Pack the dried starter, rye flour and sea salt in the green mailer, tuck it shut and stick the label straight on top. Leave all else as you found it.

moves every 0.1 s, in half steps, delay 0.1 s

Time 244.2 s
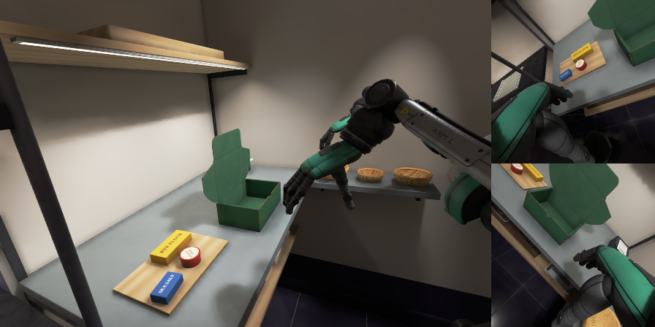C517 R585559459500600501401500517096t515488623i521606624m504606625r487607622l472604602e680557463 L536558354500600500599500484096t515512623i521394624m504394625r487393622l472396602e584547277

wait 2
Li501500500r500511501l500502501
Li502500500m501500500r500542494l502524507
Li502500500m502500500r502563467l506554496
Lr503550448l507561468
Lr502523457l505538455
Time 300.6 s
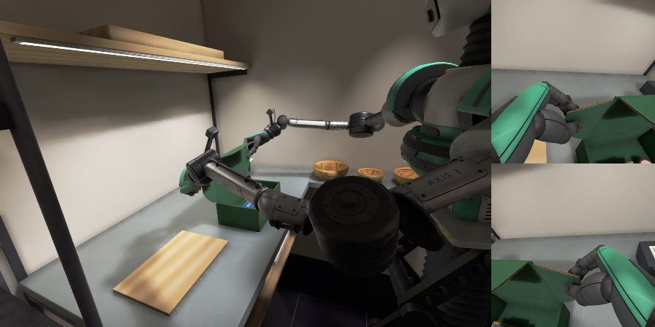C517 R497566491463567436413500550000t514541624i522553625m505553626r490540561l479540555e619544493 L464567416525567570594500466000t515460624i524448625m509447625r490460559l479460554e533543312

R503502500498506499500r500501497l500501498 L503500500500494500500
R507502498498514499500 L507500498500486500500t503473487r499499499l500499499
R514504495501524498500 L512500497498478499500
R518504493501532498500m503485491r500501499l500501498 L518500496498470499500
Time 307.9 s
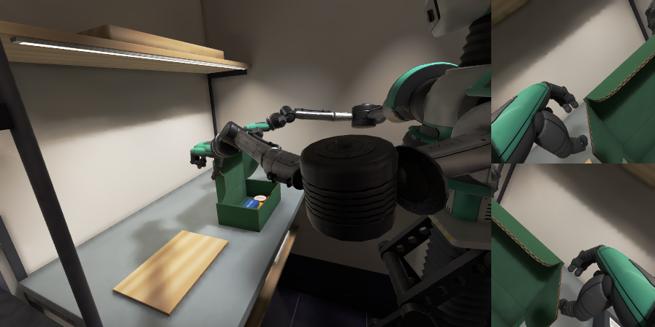C517 R496557486455589499411455508048t515515624i523578626m506578625r490541566l478539560e623536496 L467557420471589535565545439048t515485624i524422625m507421625r490460566l479461560e529528310

R498500469e491500498 L520500520
R497502470 L519500521
R500504470 L519502519
R510510473 L522506511
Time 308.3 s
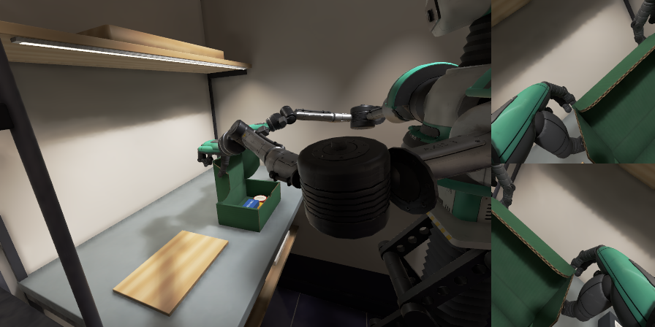C517 R496557479455589499411455508048t514515624i523578626m506578625r490541566l478539560e621537496 L471557425471589535565545439048t515485624i524422625m507421625r490460566l479461560e529529313

R524514478 L526510505t501499501
R531520481t503500501 L530514497
R532522484 L530518493e504508485
R531526485t503500500 L530522490
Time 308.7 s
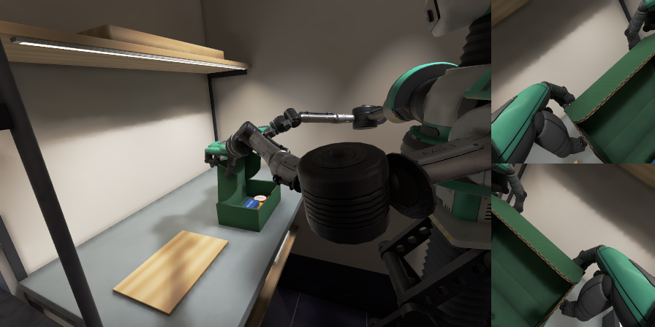C517 R500560474454589499411455508048t513515624i523578626m506578625r490541566l478539560e625537496 L476559426471589535565545439048t514485625i524422625m507421625r490460566l479461560e529531312

R530530487t503500500 L528524489t502500500
R530532487 L527526487
R527532487i500499499 L526526489t503500500
R523534489 L526528489
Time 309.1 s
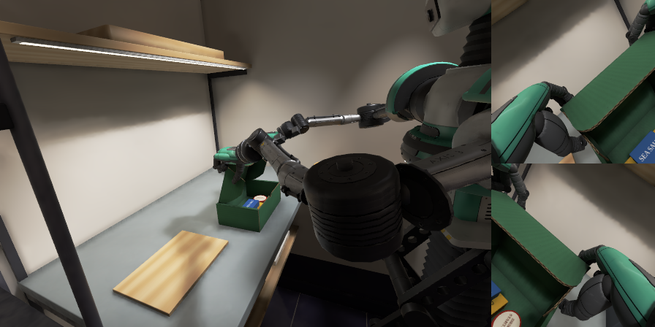C517 R506566471454589499411455508048t515516625i523580626m506578625r490541566l478539560e630536497 L482564423471589535565545439048t514484625i524422625m507421625r490460566l479461560e531534308

R517538490t502499500 L526528489t503501500
R511540496i500497500 L523528489
R504538498 L522530491
R498536503i500496500 L518528493
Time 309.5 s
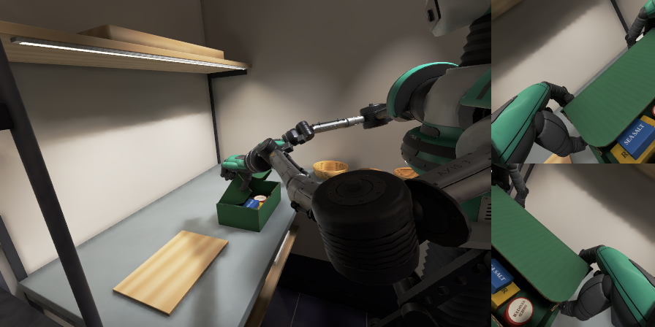C517 R510573470454589499411454508050t515515625i524581625m506578625r490541566l478539560e633537497 L487570421471589535565545439048t515485625i524422625m507421625r490460566l479461560e532538305

R491532506i500495500 L515528494
R490530507 L514526495t502500499e504508495
R491528506t501502499 L510524497
R493518502i500496500 L504514498
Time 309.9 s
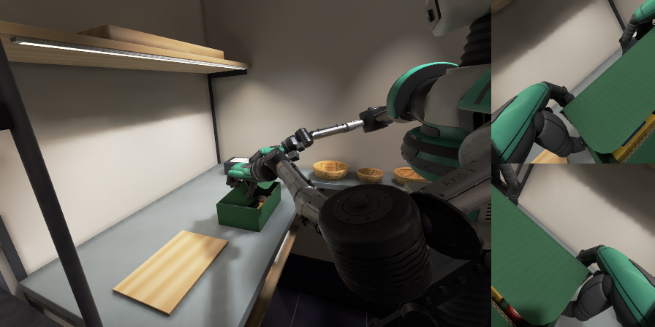C517 R508580471454589499411455508050t516514625i524579625m506578625r490541566l478539560e633540496 L491576419471589535565545439049t515485624i524421625m507421625r490460566l479461560e534542303

hold
R499504502t500503500 L500502500t501499500
R499504502 Li500502500
hold
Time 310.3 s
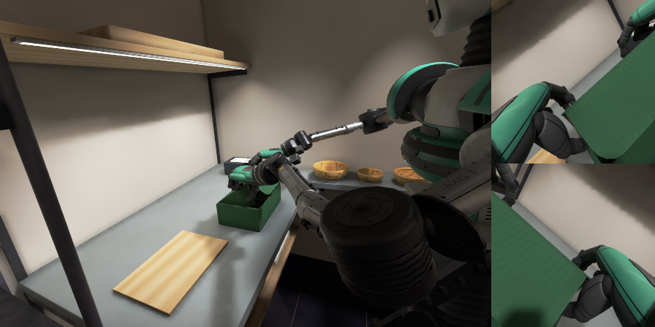C517 R508582471454589499411454508049t516514624i524578625m506578625r490541566l478539560e632542495 L491578419470589535565546439049t516485624i524421625m507421625r490460566l479461560e534542303

Rt501503500 L500500500t501501501i499500500m500498500
L494490491498500496500t501508501i499493500m500492500
L488476479t501510500i499490500m500492500
Rt501503501 L506458472496498492500t501509500i500492500m500494500
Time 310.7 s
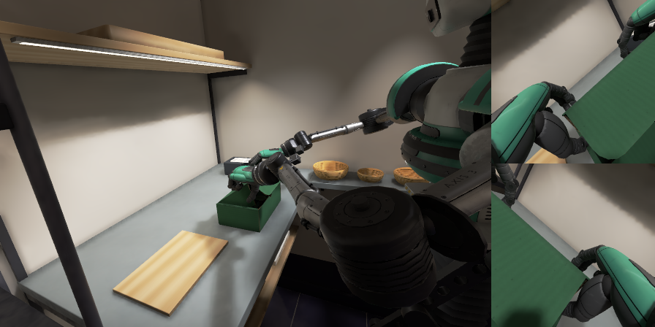C517 R508582471454589499411454508048t515515624i524578625m506578625r490541566l478539560e632542495 L491577418471589535565545439054t515488625i523419625m507419625r490460566l479461560e534542302

L533446472495498486500t499503500i500498500
L554440488494500485500t499499500
Ri499497500 L564446508494500485500
L561466545494500491500e483480547
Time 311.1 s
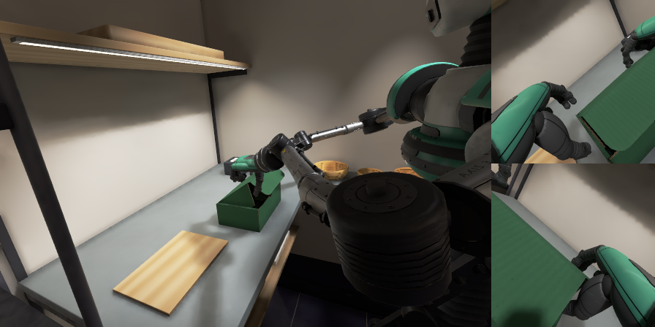C517 R508582471454589499411454508047t515516625i524578625m506578625r490541566l478539560e632541495 L497567413478592532569538438067t516495625i523412625m507413625r490460566l479461560e533535298

L550488580i501500500e480494580
Rt501502499 L535500583e485504584
L524508568e493508570
Rt501501499 L511510546
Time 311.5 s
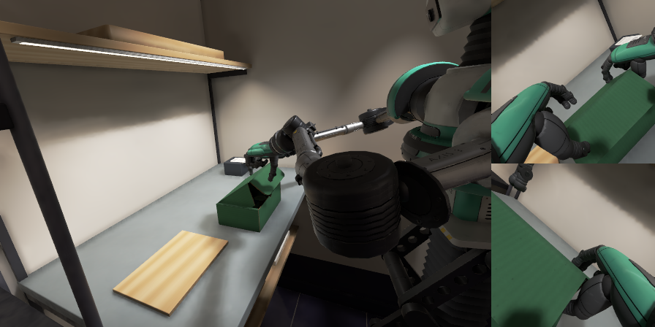C517 R508582471454589499411454508047t515516625i524578625m506578625r490541566l478539560e632541495 L509563427482594529570533437066t515494624i524413625m507413625r490460566l479461560e530533311

L499516529
L491524516
L487526510
L484526508
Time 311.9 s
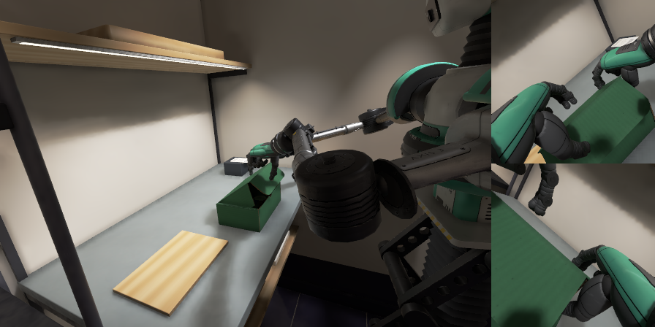C517 R508582471454589499411454508048t515516624i524578625m506578625r490541566l478539560e632542495 L509567434482594529570533437066t515494624i524412625m507413625r490460566l479461560e530535319

L481524509
Rt502501501 L478522509
L477518511
L482510507500500500500
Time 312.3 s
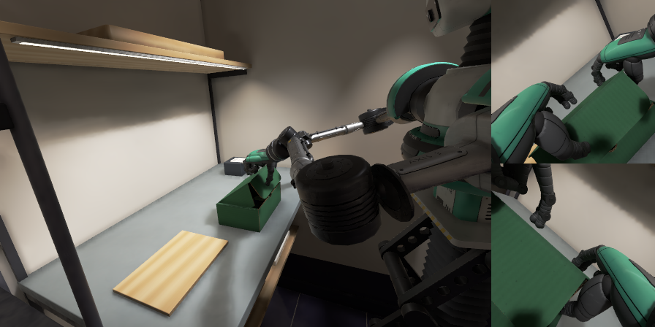C517 R508582471454589499411454508048t515516624i524578625m506578625r490541566l478539560e632542495 L505572436482594529570533437067t515495624i524412625m507413625r490460566l479461560e530538321

hold
Rt502500500 L497502500t499498500
hold
hold
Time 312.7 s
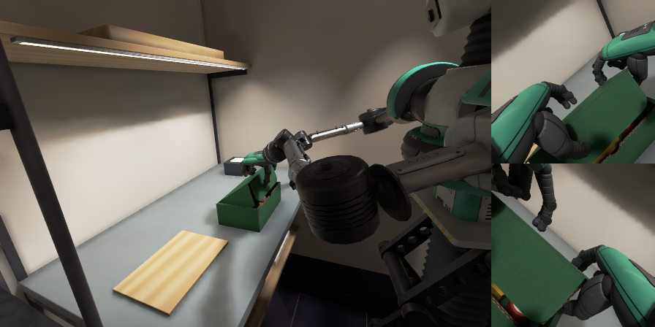C517 R508582471454589499411454508047t515516625i524578625m506578625r490541566l478539560e632541495 L504573437482594529570533437067t516495624i524412625m507413625r490460566l479461560e531538322

L496510502500500497500t499498500
L494520501498500496500
L494524501498500496500
L496526502498500496500t498498500
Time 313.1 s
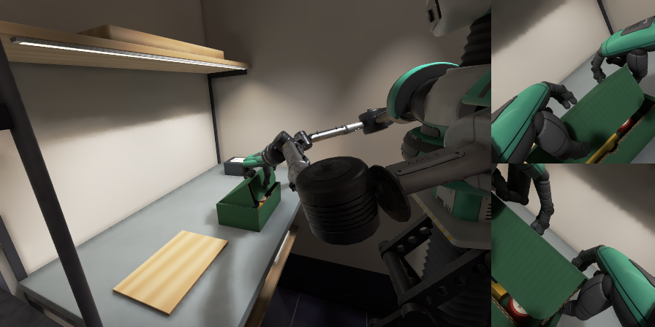C517 R508582471454589499411454508047t515516625i524578625m506578625r490541566l478539560e632542495 L503576437484595528571531437066t516494624i524412625m507413625r490460566l479461560e531538322

Rt502499500 L500526500498500493500
L504526498497500490500e499498504
Ri500501500 L505522496491500488500e498492509
R496500502t502498500i500502500 L507518498485498486500t499497500e497488518
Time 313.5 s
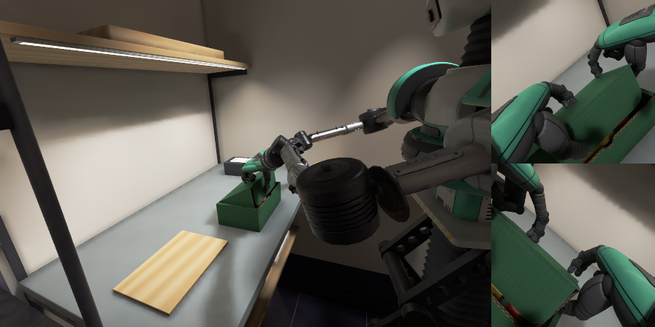C517 R508582471454589499411455508045t515516624i523575625m506578625r490541566l478539560e632541495 L504580437489596526572526436068t515495624i524412625m507411625r490460566l479461560e531539323

R502492514i500503500 L507516498478498483500i499502500
R510480530 L510516497470498480500t499497501m499503501
R510476550500502503500 L508514499469498482500t500497501m499504501
R511486566502508507500t499500500 L507512500472498484500
